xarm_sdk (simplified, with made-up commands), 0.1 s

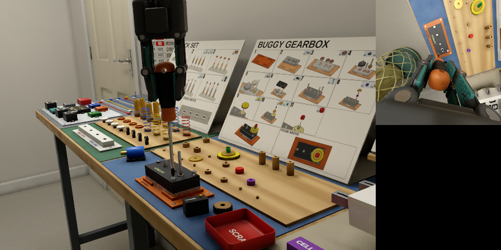R 674 -107 201, 1 1 -100, 56 -83 0, 30. Camera 213 -556 291, 73 64 -24, 65 -76 -6
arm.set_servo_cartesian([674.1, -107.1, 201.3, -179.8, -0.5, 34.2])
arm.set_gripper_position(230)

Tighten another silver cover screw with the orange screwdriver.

arm.set_servo_cartesian([674.0, -107.2, 193.6, -180.2, -0.3, 35.6])
arm.set_gripper_position(159)
